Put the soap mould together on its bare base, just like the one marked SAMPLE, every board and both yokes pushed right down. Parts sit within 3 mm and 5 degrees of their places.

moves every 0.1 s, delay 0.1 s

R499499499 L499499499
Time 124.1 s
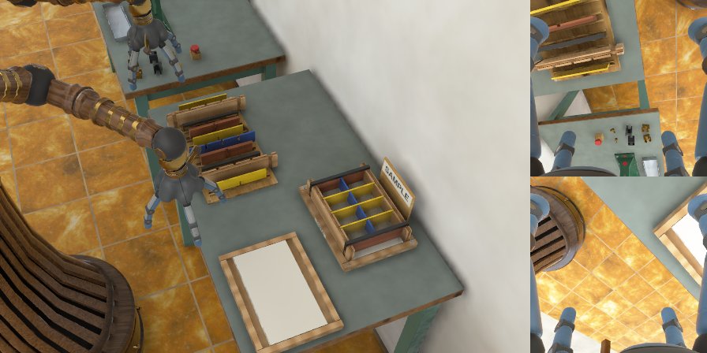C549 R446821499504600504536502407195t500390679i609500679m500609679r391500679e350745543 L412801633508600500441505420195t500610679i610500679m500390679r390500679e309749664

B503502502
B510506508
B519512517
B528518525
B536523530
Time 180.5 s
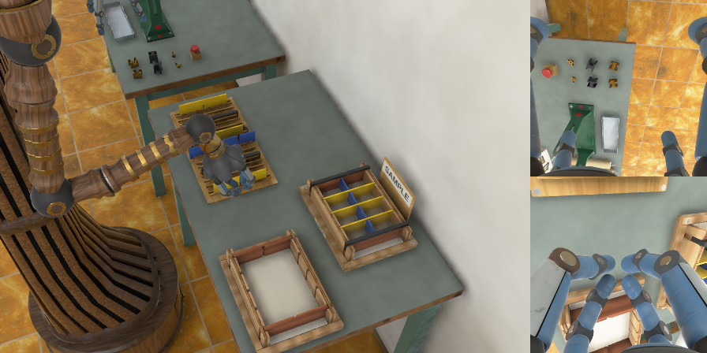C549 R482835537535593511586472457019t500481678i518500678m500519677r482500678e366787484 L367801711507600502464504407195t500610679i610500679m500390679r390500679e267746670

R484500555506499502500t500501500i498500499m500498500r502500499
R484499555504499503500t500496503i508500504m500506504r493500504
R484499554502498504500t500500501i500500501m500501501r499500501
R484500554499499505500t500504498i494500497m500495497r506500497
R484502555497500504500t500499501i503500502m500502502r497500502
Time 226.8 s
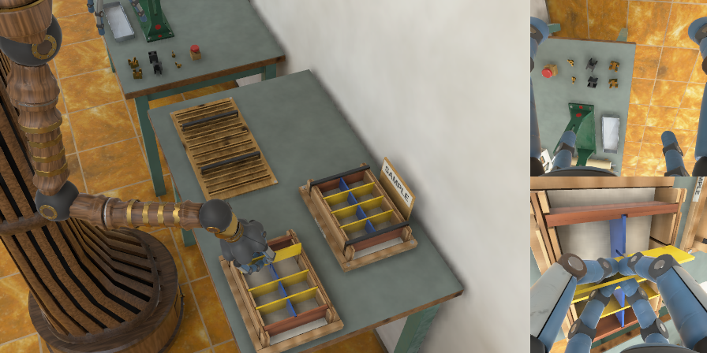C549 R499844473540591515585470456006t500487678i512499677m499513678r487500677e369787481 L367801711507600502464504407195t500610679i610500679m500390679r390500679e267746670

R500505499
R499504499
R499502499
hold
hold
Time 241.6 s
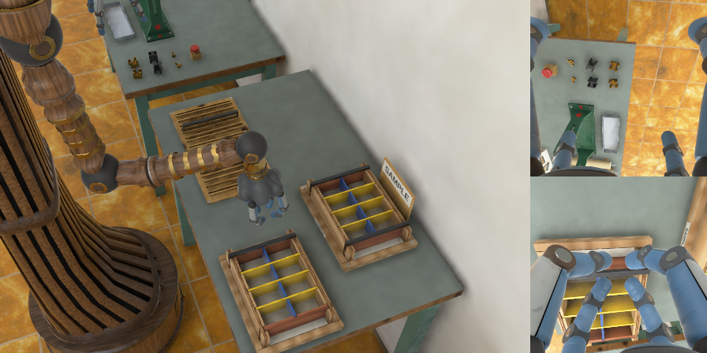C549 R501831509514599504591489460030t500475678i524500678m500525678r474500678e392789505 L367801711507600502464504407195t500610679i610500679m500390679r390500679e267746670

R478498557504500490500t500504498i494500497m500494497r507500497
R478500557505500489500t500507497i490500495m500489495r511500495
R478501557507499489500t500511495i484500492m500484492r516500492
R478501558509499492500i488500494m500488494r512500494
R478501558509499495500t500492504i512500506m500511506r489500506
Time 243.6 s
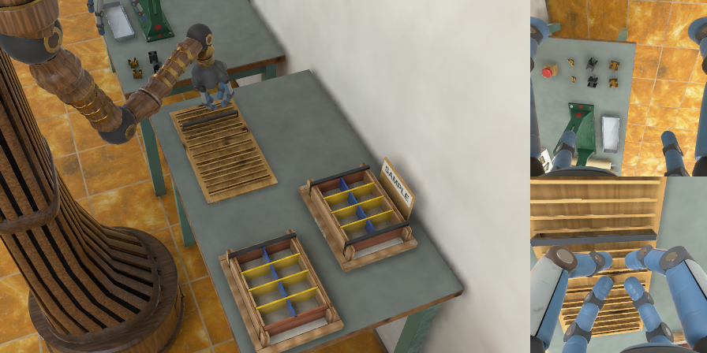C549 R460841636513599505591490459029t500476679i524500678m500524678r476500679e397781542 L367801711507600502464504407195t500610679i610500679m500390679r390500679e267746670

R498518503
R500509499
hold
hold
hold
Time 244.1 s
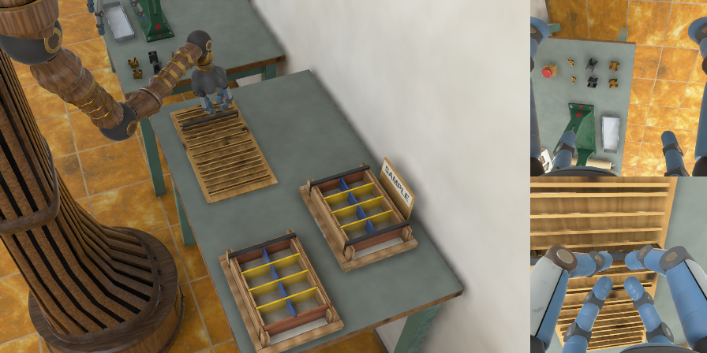C549 R459848639513599505591490459029t500476679i524500678m500524678r476500679e398780544 L367801711507600502464504407195t500610679i610500679m500390679r390500679e267746670

hold
hold
R500499498
hold
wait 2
R500504499
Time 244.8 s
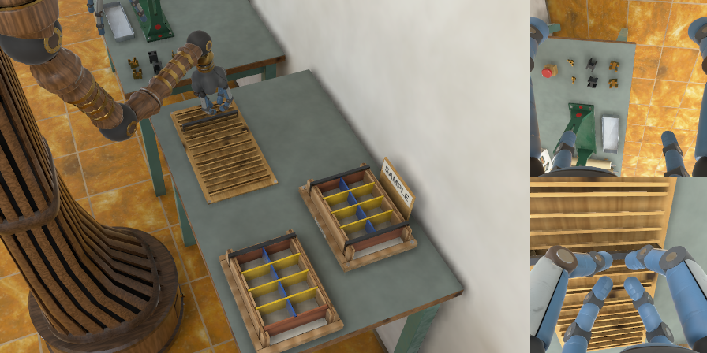C549 R459848639513599505591490459029t500476679i524500678m500524678r476500679e398780544 L367801711507600502464504407195t500610679i610500679m500390679r390500679e267746670

R500510499
R500515498
R499517498
R499517499
R500514499t500504500i498500501m500498501r503500500
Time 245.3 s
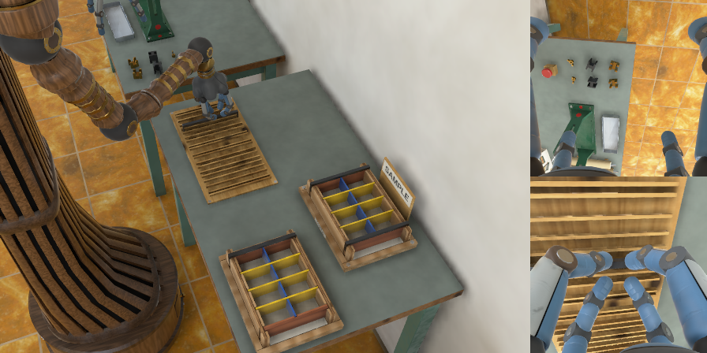C549 R459856639513599505591490459029t500476679i524500678m500524678r476500679e398780544 L367801711507600502464504407195t500610679i610500679m500390679r390500679e267746670

R500510498t500506500i496500501m500496501r505500500
R499506498i495500500r506500500
R499503498i494500500m500494500r506500500
Rt500500499i494500499m500494499r501500499
Rt500502499i499500499m501498499r502499499
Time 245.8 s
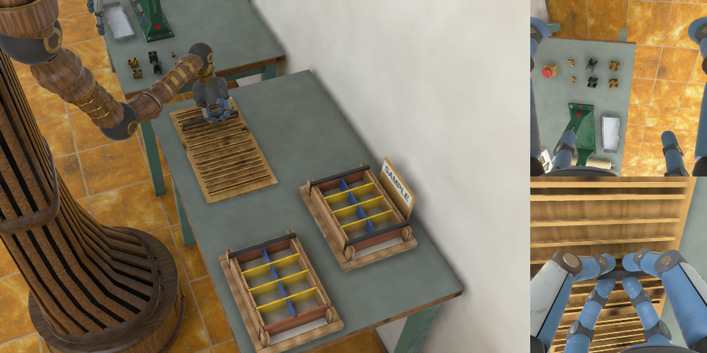C549 R459860639513599505591490459020t500481680i520500680m499520680r480501680e399779545 L367801711507600502464504407195t500610679i610500679m500390679r390500679e267746670

Rt500507496i492500495m501492495r510499495
Rt500513494i485501491m501485491r518499491
Rt500516491i480501488m501479487r522499487
R499496499t500514492i483502490m502480489
R499487499i486503492r520496489
R500475498t500513493i487504493m505483490r519494489
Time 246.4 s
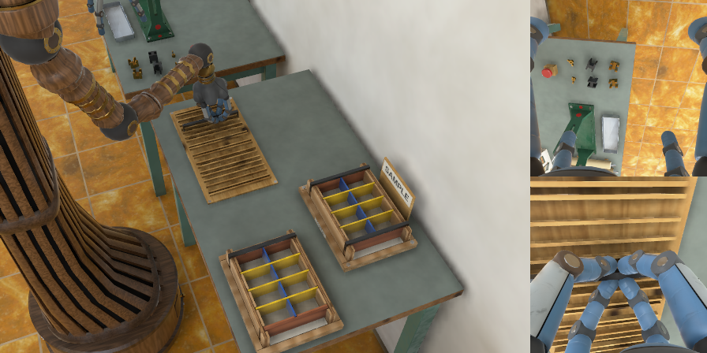C549 R459860639513599505591490459013t500484678i514497676m497516677r483503678e398780544 L367801711507600502464504407195t500610679i610500679m500390679r390500679e267746670

R501458495i487505493
R503445489
R508445477i487507493m505484491r518492489
R513454464
R517469452
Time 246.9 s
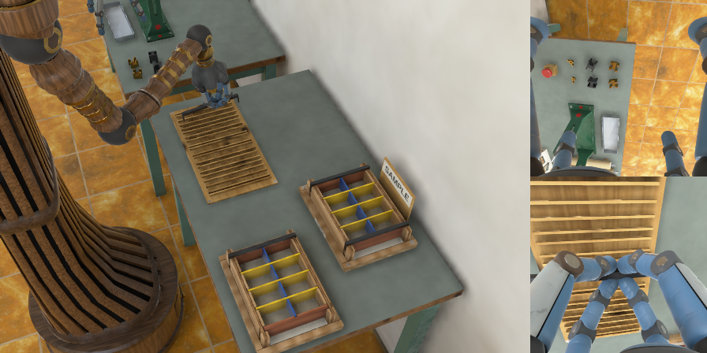C549 R461837633514599506591490459013t500483678i514497676m497516677r484503678e397781540 L367801711507600502464504407195t500610679i610500679m500390679r390500679e267746670

R519484444i487508492m506484490r519490488
R520494441
R521498440
R521500440t499514492i487509493m506484491r519489489
R521500440
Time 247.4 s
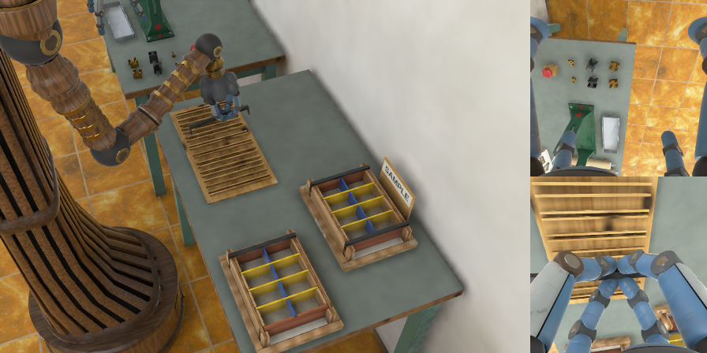C549 R471828604513599506591490459013t500483678i514497676m497516677r484503678e394786524 L367801711507600502464504407195t500610679i610500679m500390679r390500679e267746670

R521499440t499514492i488510493m507484491r519488488
R520499440
R520500440
R521500440t499514492i487511493r519487488
R521499441
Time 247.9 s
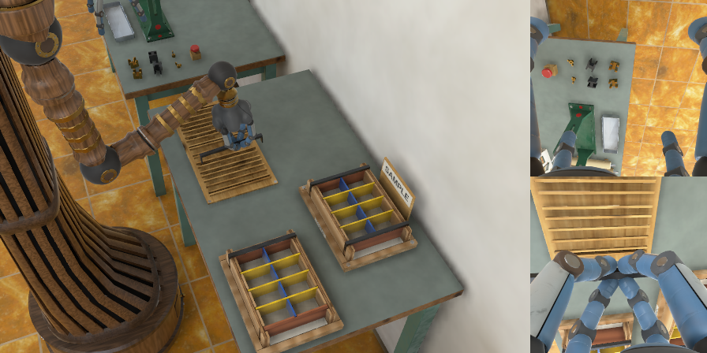C549 R482829571513599506591490460013t500483678i515497677m497516677r484503678e390789511 L367801711508600502464504407195t500610679i610500679m500390679r390500679e267746670

R520499441
R520499441t499514492m508484491
R520499441t499514492i487512492
R521499440t499514492m509484490
R521499440t499514492
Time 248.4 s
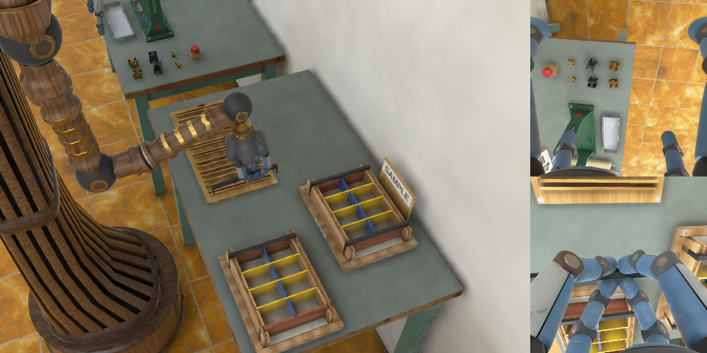C549 R493829538513599506591490460013t500483678i515498677m497516678r484503678e388789505 L367801711508600502464504407195t500610679i610500679m500390679r390500679e267746670

R520499441t499514492
R520499441t499514491
R520499441t498514492
R521499441t498514492i487512492m510484491
R521499441t498514492m510484490
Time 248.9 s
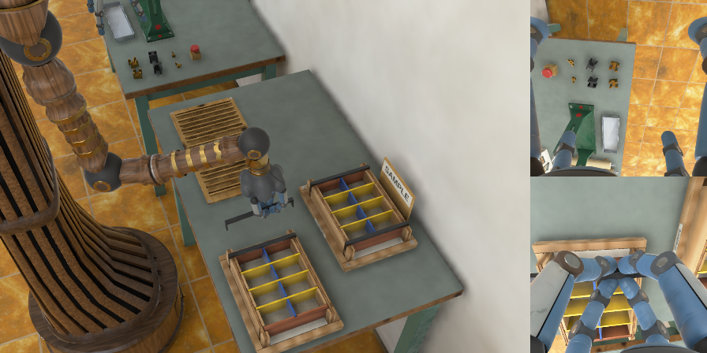C549 R505829505513599506591491460013t500484678i515498677m497516678r484503678e396788506 L367801711508600502464504407195t500610679i610500679m500390679r390500679e267746670

R521499441t498514492e531493507
R521499441t498514492
R520499442t498514492
R520499441t498514492
R521500441t498514492m511484491
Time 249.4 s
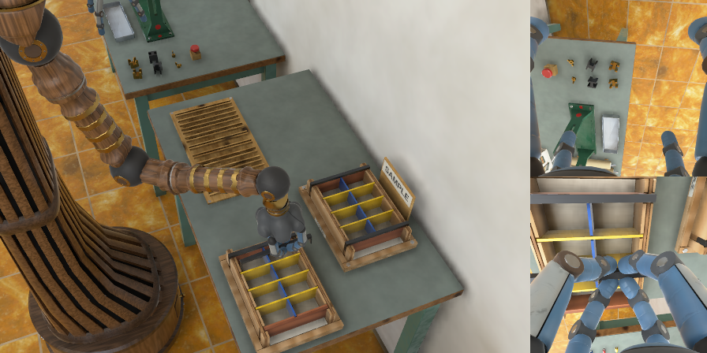C549 R516829472513599506591491460013t500484678i515498677m498516678r484503678e413784507 L367801711508600502464504407195t500610679i610500679m500390679r390500679e267746670

R521504441t498514492
R520508443t498514491
R517514452t498514491m511484490
R513519463t498514491
R507519479t498514492
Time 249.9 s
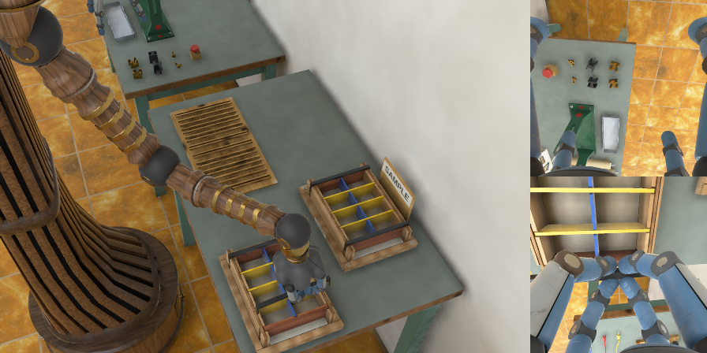C549 R526834441513599506591491460013t500484678i515498677m498516678r484503678e434775498 L368801711508600502464504407195t500610679i610500679m500390679r390500679e267746670

R502514493t498514492
R500507500t498514492
Rt498514492
Rt498514491m512484490
Rt498514491
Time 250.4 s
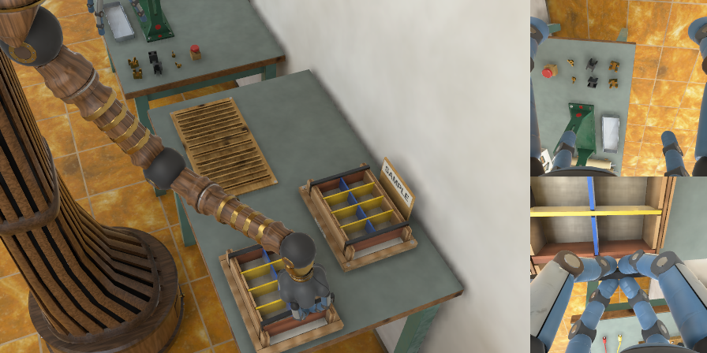C549 R528841435513599505591490459013t500484678i515498677m498516678r484503678e437773495 L367801711507600502464504407195t500610679i610500679m500390679r390500679e267746670

Rt498515491
Rt498514492
R499499500t498514492
Rt498514492
Rt498515491
R499499500t497515491m512484490
Rt497515491
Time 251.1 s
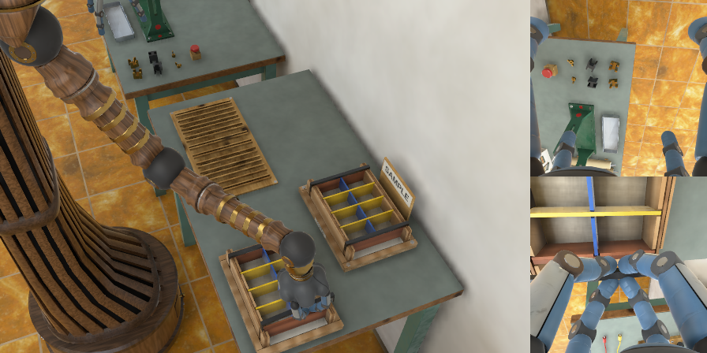C549 R528841436513599505591490459013t500484678i515498677m498516678r484503678e436773495 L367801711507600502464504407195t500610679i610500679m500390679r390500679e267746670

Rt497515491
R499500500500501501500t497515491
R498502499t497515491
R498503499499502501500t497515491
R498504499499503502500t497515491
R499504500t497515491
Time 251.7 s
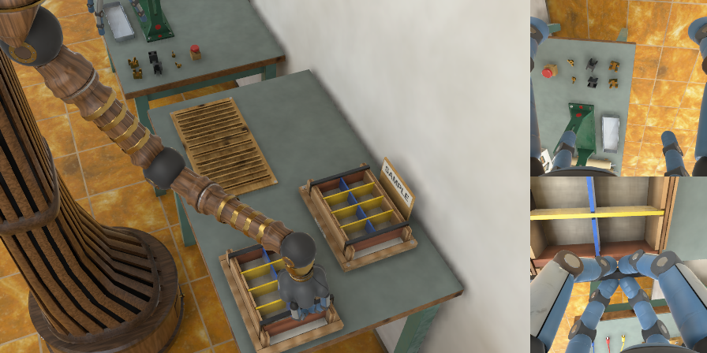C549 R528842435512599504590491457013t500484678i515498677m498516678r484503678e436773495 L368801711507600502464504407195t500610679i610500679m500390679r390500679e267746670

R499505500t497515491
R499505499t497515491
R499506499t497515491
R499509500t497515491
R499512500t497515491
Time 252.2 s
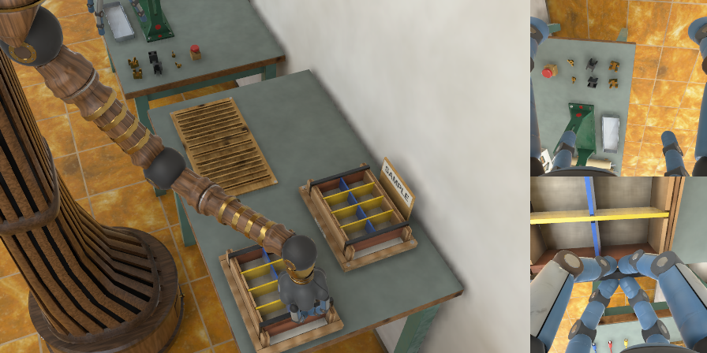C549 R528846435511599504590492456013t500484678i515498677m498516678r484503678e437773495 L367801711507600502464504407195t500610679i610500679m500390679r390500679e267746670

R499512499t497515491
R499511499t497515491
R499507500t497515491
Rt497515491
Rt497515491
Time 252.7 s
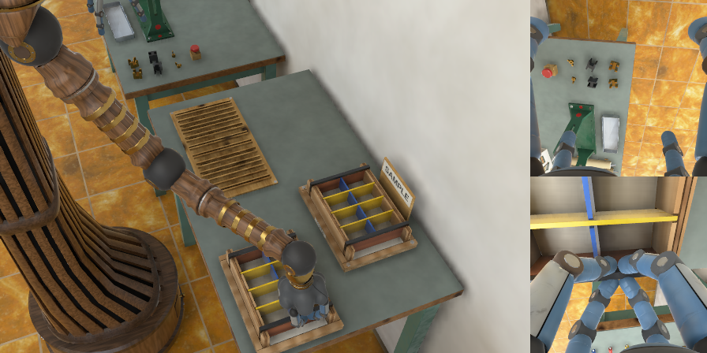C549 R528851435511599504589492456013t500484678i515498677m498516678r484503678e437773494 L367801711507600502464504407195t500610679i610500679m500390679r390500679e267746670

Rt497514491
Rt497514491
Rt499507496i493504496m504492496r509496495
R499501500t500500501i499500500m500499500r501500500
R499500500t500499500i501500500m500501500r499500500
Rt500498500i502501500m501502500r498499500
Rt500498499i503501500m501502499r498499499
Rt500497500i503501500m502503500r498499500
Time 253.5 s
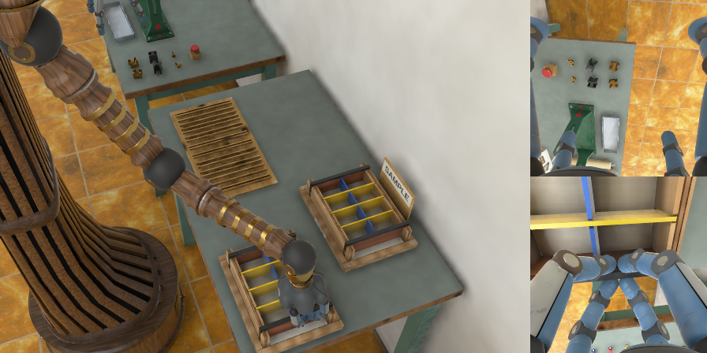C549 R528851436511599504589492456016t500482678i516497677m497518678r482504678e437773495 L367801711507600502464504407195t500610679i610500679m500390679r390500679e267746670

Rt500493500i509502501m502508500r492497500
Rt500493500i508502501m503509501r490496500
Rt500495501m502506501r492496501
R498499499t500496501i503501501r497498501
Rt500496502
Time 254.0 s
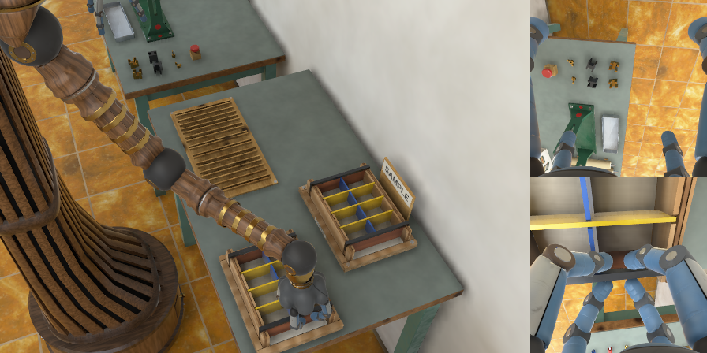C549 R528851436511599504590492456031t500476677i525499678m500526678r473501678e437773495 L367801711507600502465504407195t500610679i610500679m500390679r390500679e267746670

R498495499t500488502i507501501m500506500r495500500
R498486499t500484502i509501501m500508500r493500500
R498476499t500484501r493500500
R499468499t500492500
R498462500498500498500t500502499
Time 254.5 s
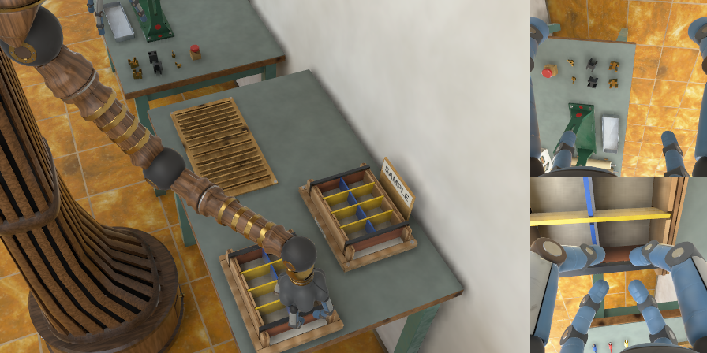C549 R528846435511599504589492456052t500461679i533500679m500533679r467500679e436773495 L367801711507600502464504407195t500610679i610500679m500390679r390500679e267746670

R496459502495500494500t500506500e488508513
R488461506493501491500
R476466511492501488500
R467474513492500488500
R462487515494500491500
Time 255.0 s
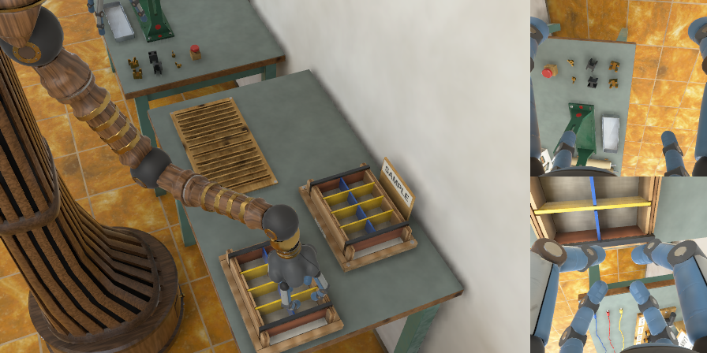C549 R523825438524597493587475457050t500465679i535500679m500535679r466500679e423781501 L368801711507600502464504407195t500610679i610500679m500390679r390500679e267746670

R465497514496500494500
R475501509497500496500
R486502505
R494502502
hold
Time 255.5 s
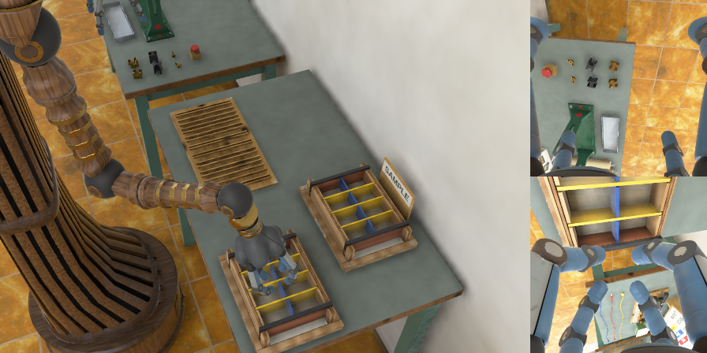C549 R507821445534593484583462459050t500465679i535500679m500535679r466500679e395788500 L367801711508600502465504407195t500610679i610500679m500390679r390500679e267746670

hold
hold
hold
hold
hold
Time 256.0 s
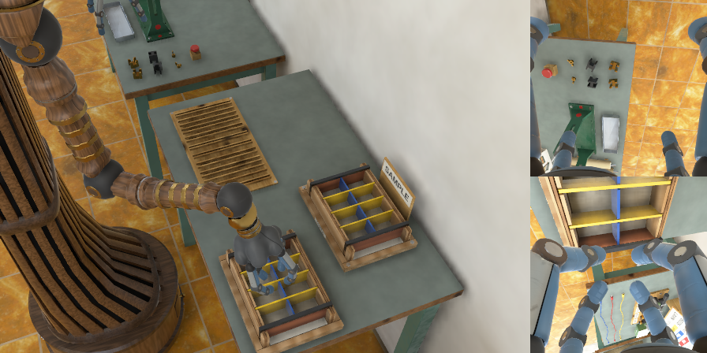C549 R507821445534593485583463459050t500465679i535500679m500535679r466500679e395788500 L367801711507600502464504407195t500610679i610500679m500390679r390500679e267746670

R499500498
hold
hold
hold
hold
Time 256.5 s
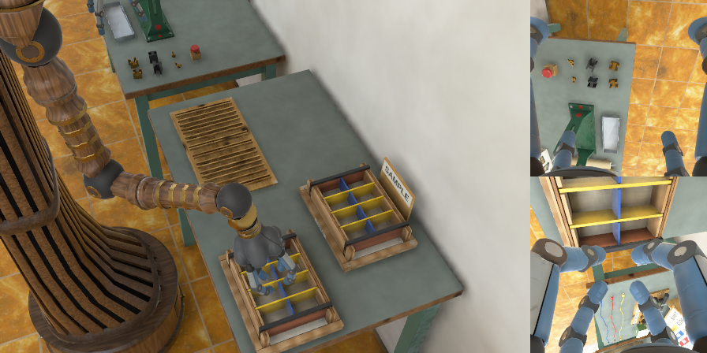C549 R507821445534593485583463459050t500465679i535500679m500535679r466500679e395788500 L367801711507600502464504407195t500610679i610500679m500390679r390500679e267746670

hold
hold
hold
hold
hold
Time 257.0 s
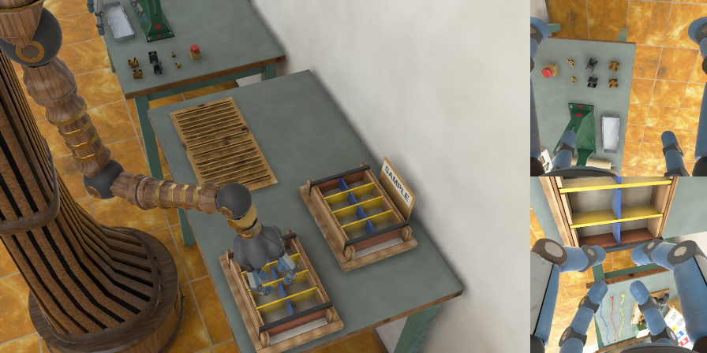C549 R507821445534593485583463459050t500465679i535500679m500535679r466500679e395788500 L367801711507600502464504407195t500610679i610500679m500390679r390500679e267746670

done
